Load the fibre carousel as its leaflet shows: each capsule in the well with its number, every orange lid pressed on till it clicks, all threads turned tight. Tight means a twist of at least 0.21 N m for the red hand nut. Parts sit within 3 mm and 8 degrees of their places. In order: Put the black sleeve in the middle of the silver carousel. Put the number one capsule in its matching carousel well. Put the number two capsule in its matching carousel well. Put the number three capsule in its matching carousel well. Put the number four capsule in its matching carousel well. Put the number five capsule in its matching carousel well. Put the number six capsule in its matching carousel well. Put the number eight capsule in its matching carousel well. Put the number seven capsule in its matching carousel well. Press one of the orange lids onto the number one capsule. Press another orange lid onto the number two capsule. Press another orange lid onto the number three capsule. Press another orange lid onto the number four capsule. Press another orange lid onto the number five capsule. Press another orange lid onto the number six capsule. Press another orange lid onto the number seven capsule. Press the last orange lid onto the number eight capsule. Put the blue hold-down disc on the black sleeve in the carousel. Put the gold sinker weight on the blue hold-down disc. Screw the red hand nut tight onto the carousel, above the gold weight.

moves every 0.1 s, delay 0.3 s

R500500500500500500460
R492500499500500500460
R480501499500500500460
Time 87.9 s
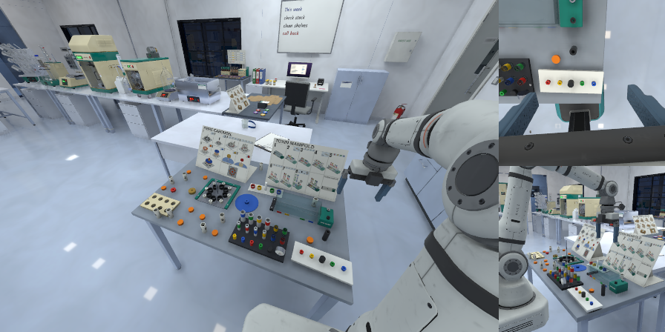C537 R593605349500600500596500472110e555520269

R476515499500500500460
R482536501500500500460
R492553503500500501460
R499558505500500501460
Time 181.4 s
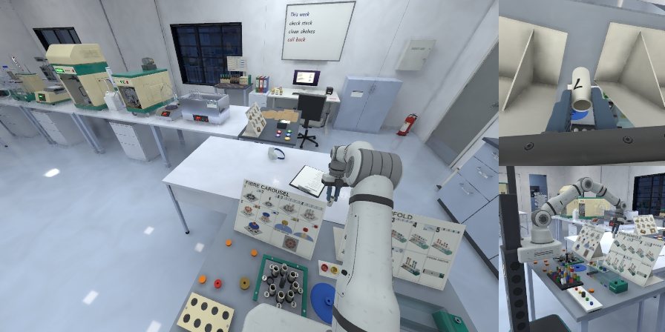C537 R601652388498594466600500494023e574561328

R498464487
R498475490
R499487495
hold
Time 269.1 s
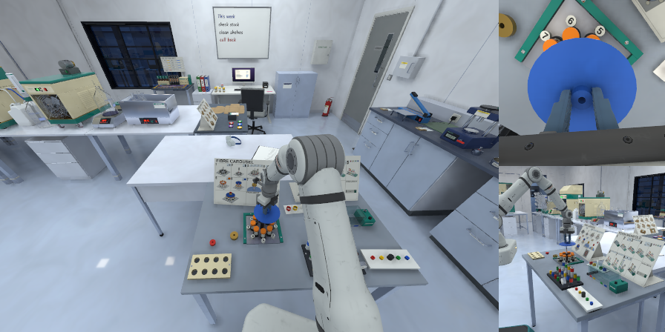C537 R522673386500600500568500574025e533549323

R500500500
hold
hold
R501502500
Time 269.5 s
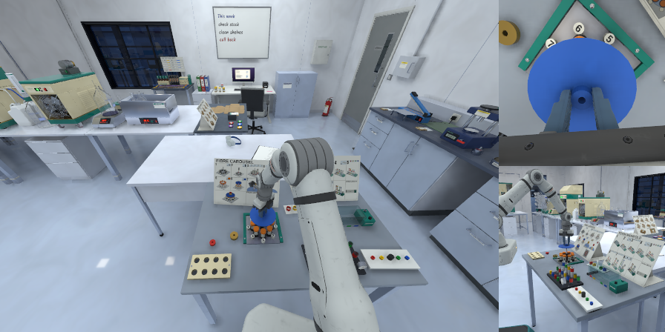C537 R517679385500600500568500574025e530552325

R501504499
R501506500
R501506500
R501506500
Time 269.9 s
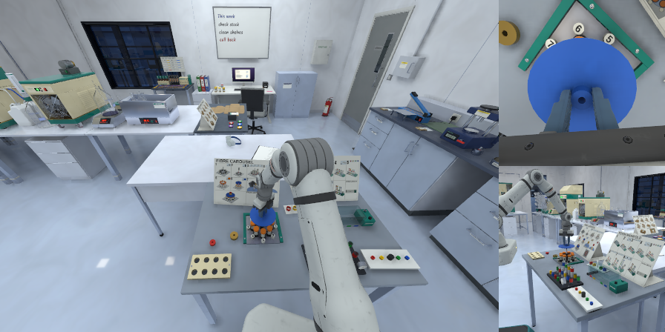C537 R517679386500600500568500574025e530552325

R500505499
R500505499
hold
hold
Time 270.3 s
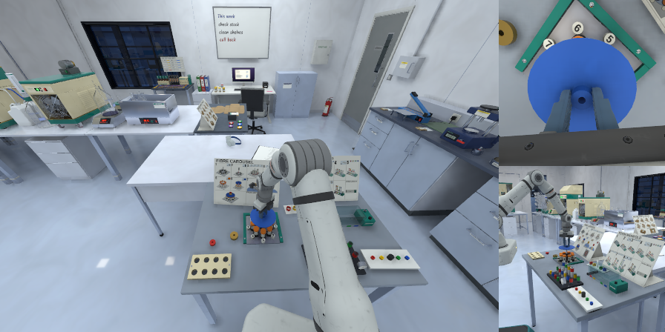C537 R518681386500600500568500574025e530554326

hold
hold
R500507500
R500515500
R500522500
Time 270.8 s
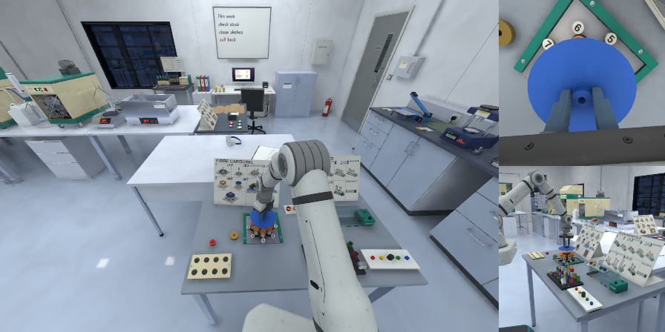C537 R518683385500600500568500574025e530554327

R500523500
R500518500
R500511500
R500505500
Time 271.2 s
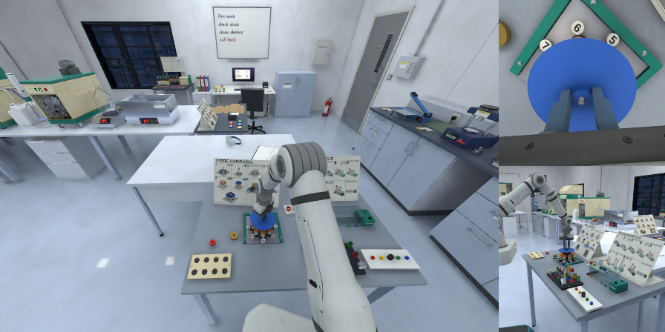C537 R518688385500600500568500574025e530558329

hold
hold
R500500500500501500510
R500500500500501500509
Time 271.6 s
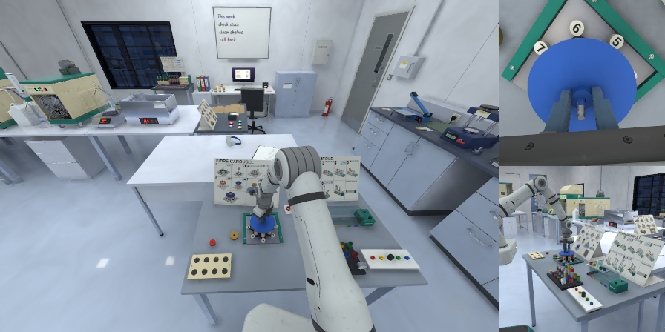C537 R518694386500600500568500574025e529561332

hold
hold
hold
hold
hold
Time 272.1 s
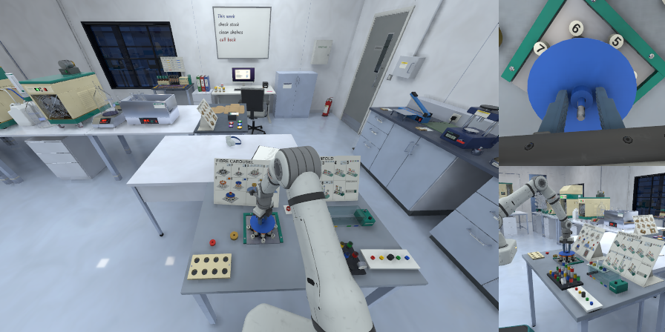C537 R518694386500600500568500573035e529561332

hold
R500486499500499500500
R500471499500497500520
R498456499500494500500
R493452498500491500500
R480458495500489500500
R468473490500488500500
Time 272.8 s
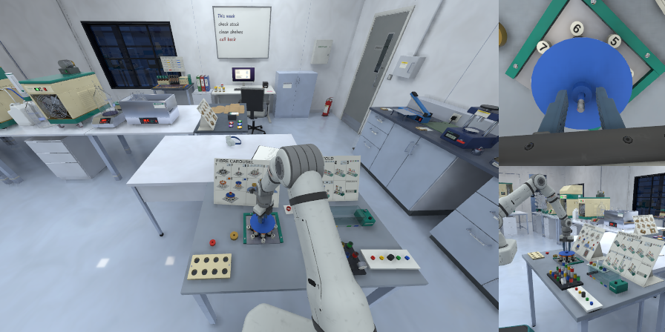C537 R518689385500600500567500574034e530558329

R460498487500488500500
R459520487500488500500
R461535488499488500500
R463539489500488500500
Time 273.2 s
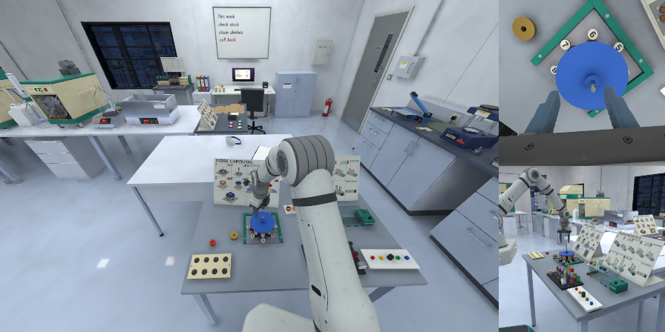C537 R510672383500600500556500583054e527548321

R464541489500488500500
R466541489500489500500
R470539490500490501500
R475536492500490501500
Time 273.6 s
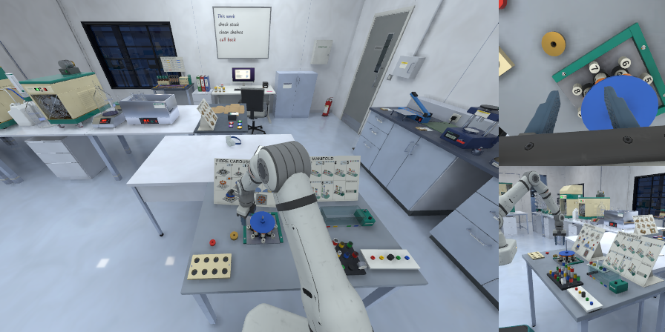C537 R495684378500600500541500591054e517555323

R483528494500492501500
R489521496500495500500
R495511499
R499504500501499500500
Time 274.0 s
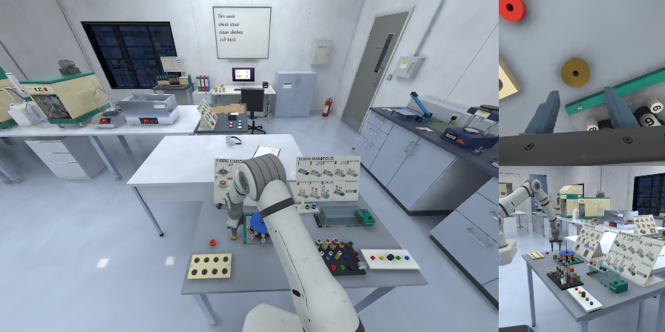C537 R483698375500600500528500596054e507566327

hold
hold
R500507500
R499515501
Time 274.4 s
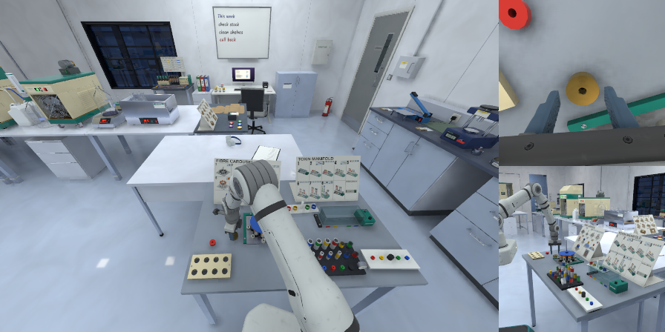C537 R479706374500600500522500598054e504570328

R499517501
R500511501
R500505500
hold
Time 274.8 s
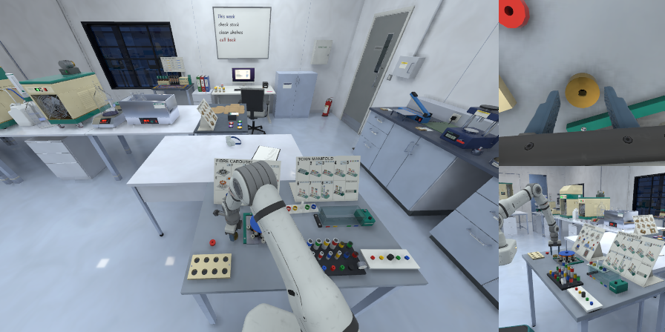C537 R479707374500600500522500598054e503573329

R500500500
R500500499500500500482
hold
hold
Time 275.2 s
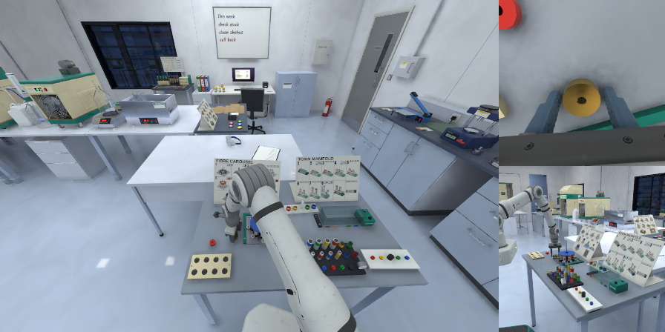C537 R479712374500600500522500598054e503575330

hold
hold
hold
R500500500500500500493
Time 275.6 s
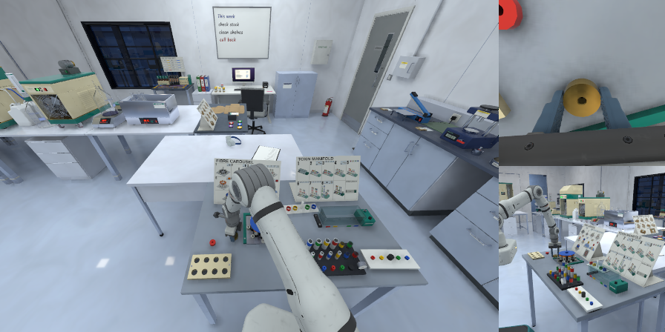C537 R479712374500600500522500598042e503575330

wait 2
R501487501500499500500
R504474502500498500500
R511461504500496501500
R520458505500494500500
R528458508500494500500
R533462510499494500500
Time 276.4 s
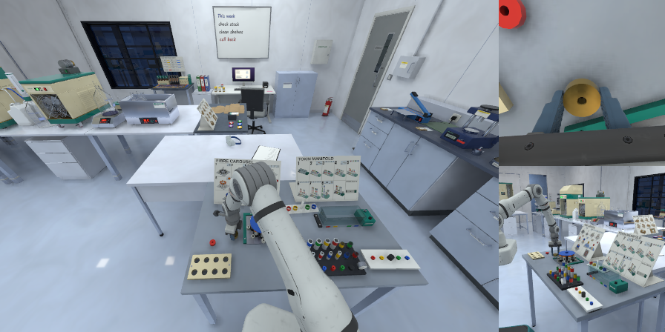C537 R479709374500600500521500598042e504571329

R537466511499494500500
R539470511500493500500
R541472512500493500500
R542474512500494499500
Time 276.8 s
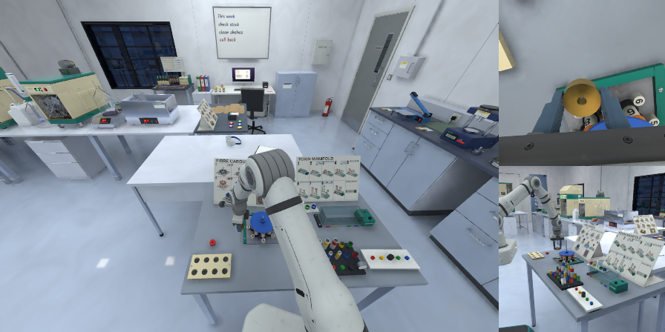C537 R490691377500600500512500599042e513559325

R541481512500495499500
R537489510500495500500
R525500508500496500500
R514509504500497500500
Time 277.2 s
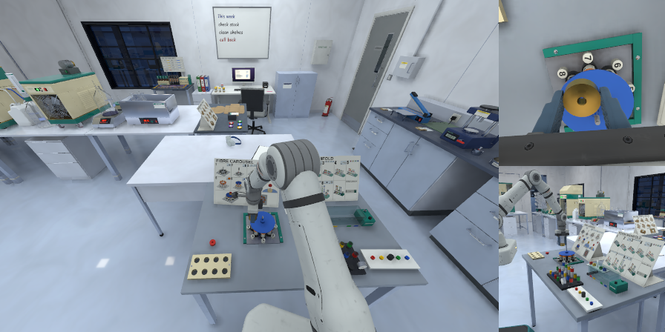C537 R506679382500600500503500600042e524552323

R505509501
hold
R501499500
hold
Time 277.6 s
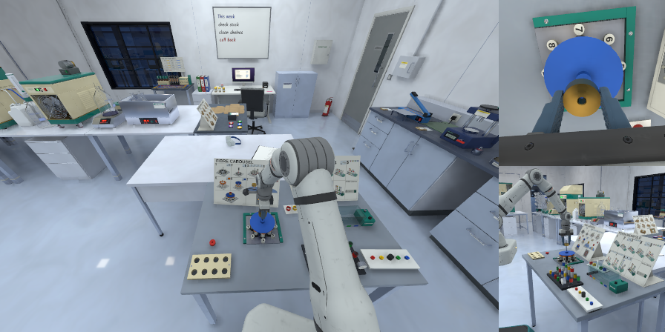C537 R517679385500600500497500600042e530552324

hold
R500502500
R500504500
R500505501
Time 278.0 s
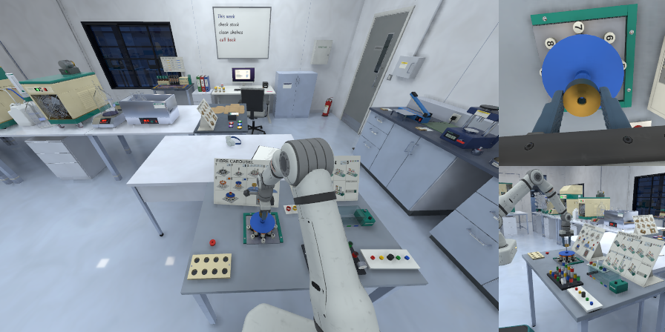C537 R518679385500600500497500600042e531552325

R500505501
R500505500
R500505499
R500505499
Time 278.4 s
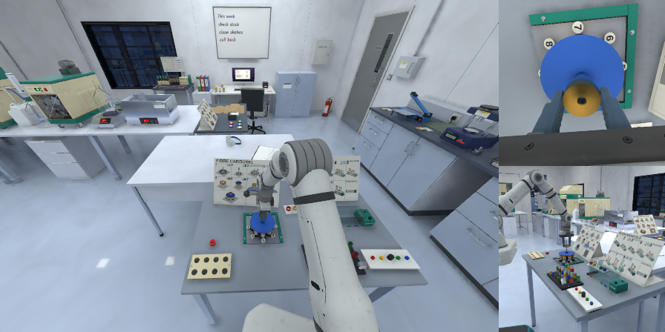C537 R518681386500600500497500600042e531553326

R500504500
hold
hold
R501500500
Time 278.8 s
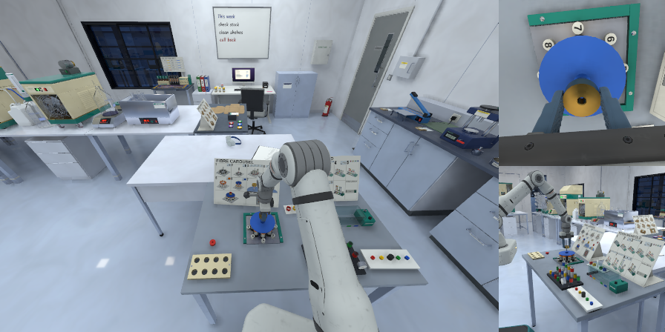C537 R518683386500600500497500600042e531555327

R501508500
R500516500
R500517500
R500511500
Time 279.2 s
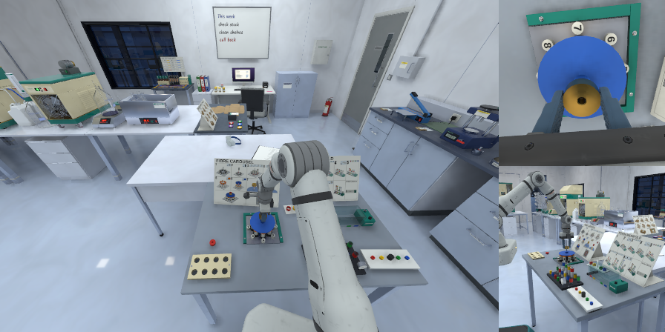C537 R518684386500600500497500600042e530555327

R501504500
hold
hold
R501500500500500500510
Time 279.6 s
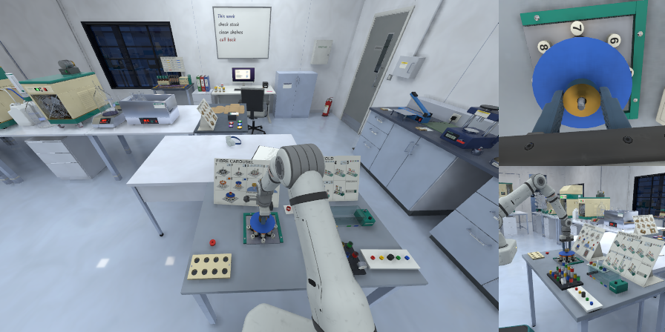C537 R518690386500600500497500600042e530559330

hold
hold
hold
hold
hold
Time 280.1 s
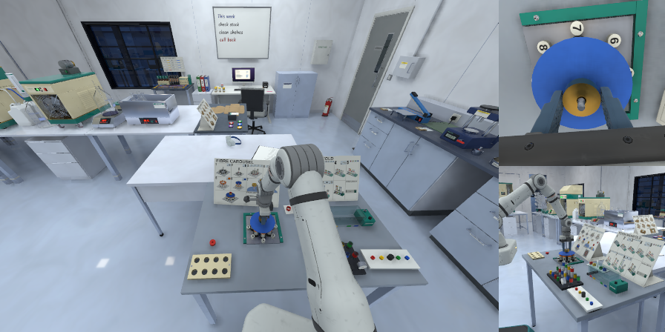C537 R518690386499600500497500600049e530559330

R499487499500499500500
R496475499500498500500
R483470494501494500500
R468478489500490500489
R455491485500488499500
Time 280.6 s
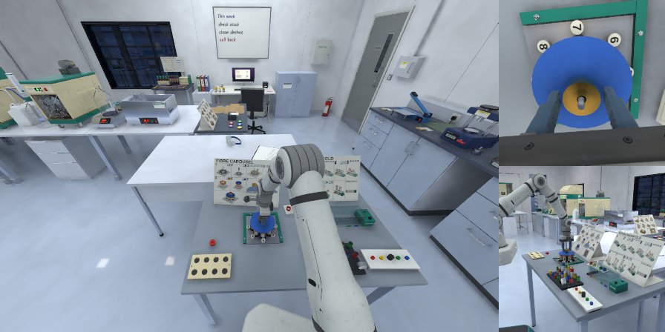C537 R518689385500600500496500600052e530558329

R452503484500488500500
R451512483500488500500
R452515484500489500500
R452518484500489500500
